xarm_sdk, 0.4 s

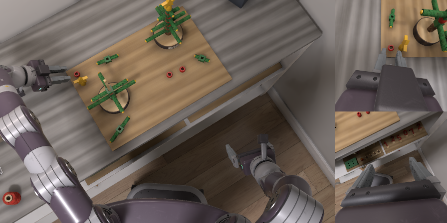R 332 -227 971, 56 20 -80, 35 -94 0, 94. L 552 387 878, 32 -66 -68, -90 -44 1, 28. Base. Camera 148 8 2163, 22 1 -97, 7 -100 1
right.set_servo_cartesian([331.8, -226.8, 970.8, 179.7, -36.5, 20.6])
right.set_gripper_position(850)
left.set_servo_cartesian([551.7, 386.8, 877.6, 179.5, -47.1, -63.4])
left.set_gripper_position(252)
base.move(0.0, 0.0, 0.0)

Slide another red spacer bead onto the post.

right.set_servo_cartesian([331.8, -227.0, 970.8, 179.8, -36.6, 20.6])
left.set_servo_cartesian([568.1, 354.8, 854.7, 179.6, -47.1, -63.5])
base.move(0.0, -0.1, 0.0)
